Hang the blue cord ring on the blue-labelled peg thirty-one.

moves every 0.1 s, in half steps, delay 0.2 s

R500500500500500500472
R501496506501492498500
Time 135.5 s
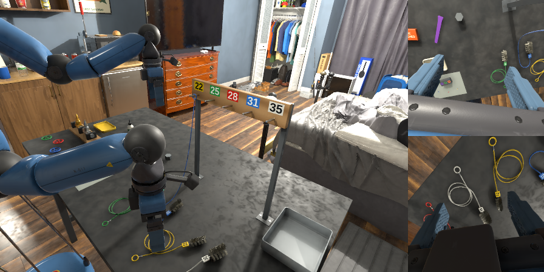C528 R478612344502600501474499597094e400574344 L459575461504600498542497409094e383543445

R502488517502480497500
R504480528504466495500
R505474539506452492500
R507466550507436488500
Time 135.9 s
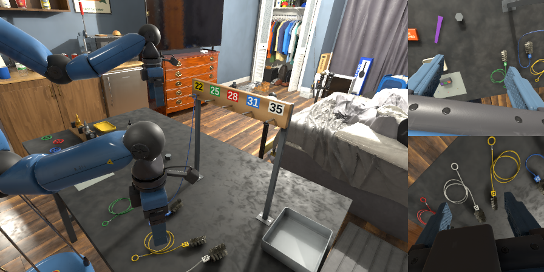C528 R479610347504600503460499592070e400574345 L459575461504600498542497409094e383543445

R507458560505422484500
R507452566506416479500
R509452567504414478500
R509452564501416476500
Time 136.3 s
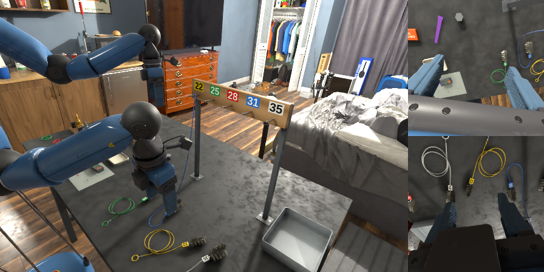C528 R480600362513598513413505548066e400574346 L459575461504600498542497409094e383543445

R506452565499416472500
R504450564497416470500
R506450562495418471500
R506450562494420468500
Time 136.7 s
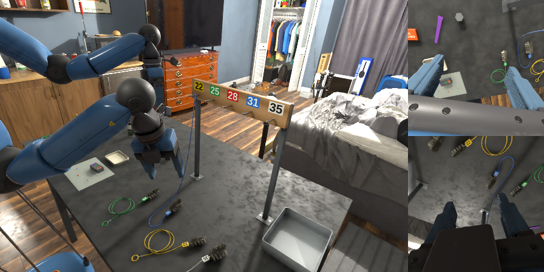C528 R482590375521595522403523493066e401574348 L459575461504600498542497409094e383543445

R504448561492420464500
R504448558489420464500
R504448558488422463500
R504448558486424459500
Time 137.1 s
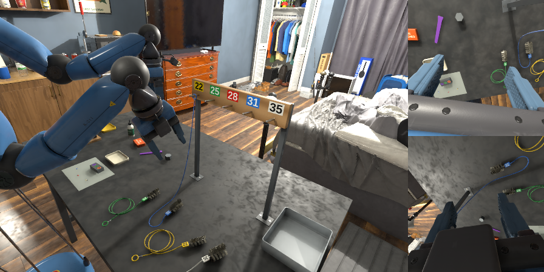C528 R483579388529590531435543438066e404573351 L459575461504600498542497409094e383543445

R502448557484424455500
R502446557482426454500
R503446555481428453500
R502444554479430451500
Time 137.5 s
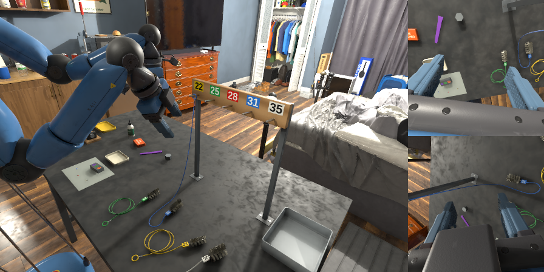C528 R483567401538583540496545411066e407572355 L459575461504600498542497409094e383543445

R502444554478430450500
R502448550478438453500
R501456541482450458500
R500466533485462466500
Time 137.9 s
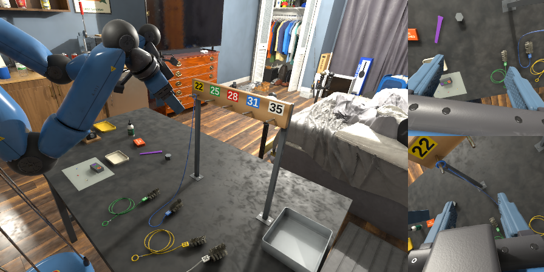C528 R484555413544575548555520419066e411570360 L459575461504600498542497409094e383543445

R500474523488472476500
R499484512494484485500 L498498499
R499494504
hold
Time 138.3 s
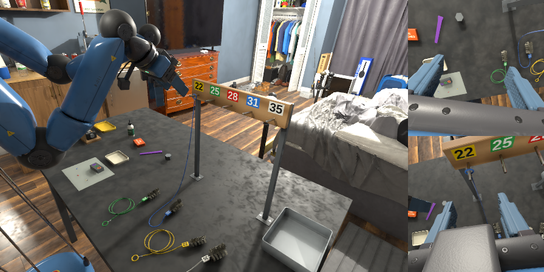C528 R484549419548571552574500432066e412569362 L459575461504600498542497409094e383543445

R500500500500500500500
hold
R500500500500500500479
R504504505
R510508513
R519516527499500502500
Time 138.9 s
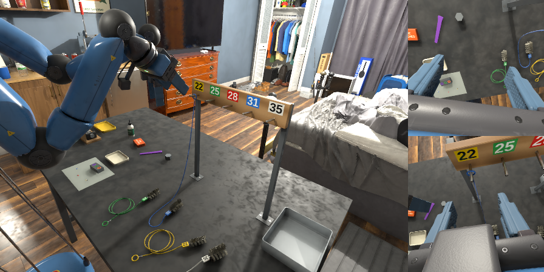C528 R484549419548571552574500433066e412569362 L459575461504600498542497409094e383543445

R528528539
R535534547
R536536545
R531532539499500502500
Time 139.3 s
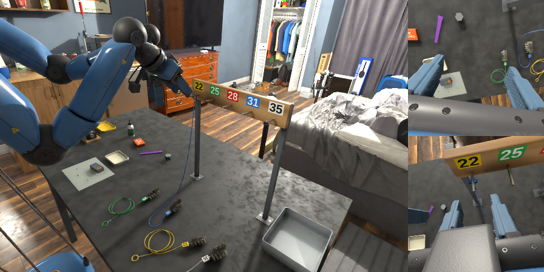C528 R491556429547571552574500433045e414568365 L459575461504600498542497409094e383543445

R522524527
R515518517
R512512511
R508506509
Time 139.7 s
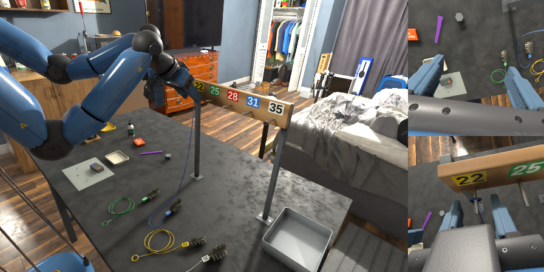C528 R496561434546572551574500433045e416567368 L459575461504600498542497409094e383543445

R502502504
hold
R500500500500500500460
R500500500500500500460
R498500499500500500460
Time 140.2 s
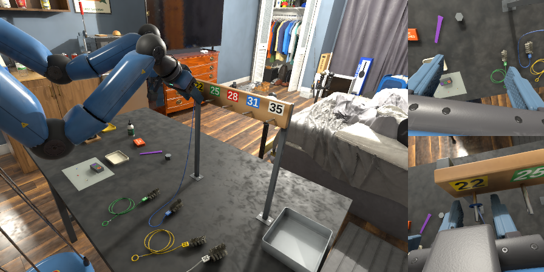C528 R497562435547572551574500433045e416566368 L459575461504600498542497409094e383543445

hold
R500498500500500500469
R500498500
hold
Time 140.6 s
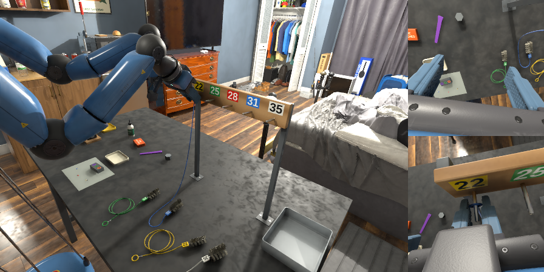C528 R497562435547572551574500433019e416566368 L459575461504600498542497409094e383543445

hold
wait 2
R495494494
R487490488
R483490482
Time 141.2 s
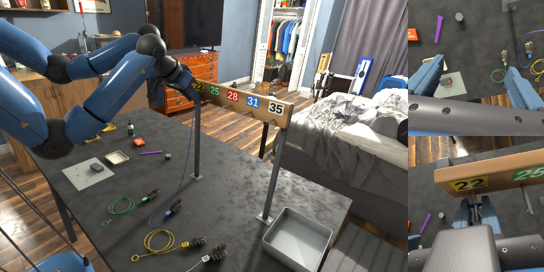C528 R497562435547572551574500433019e416566368 L459575461504600498542497409094e383543445

R482494481
R480496477
R479492474
R483484469
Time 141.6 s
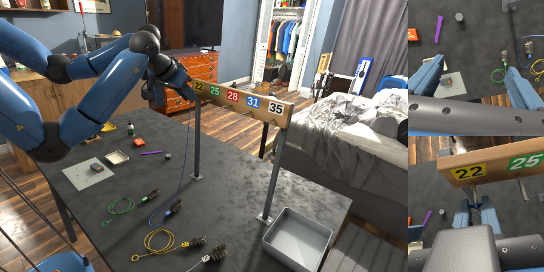C528 R492560429547572551574500433019e413568365 L459575461504600498542497409094e383543445

R491476466
R510462460
R530452455
R544458448
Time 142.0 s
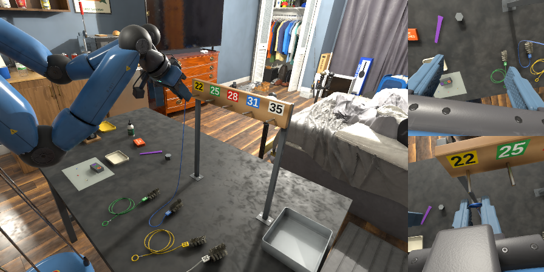C528 R492553421547572552574500433019e414568363 L459575461504600498542497409094e383543445

R555470444
R562490442
R565506441
R565516441
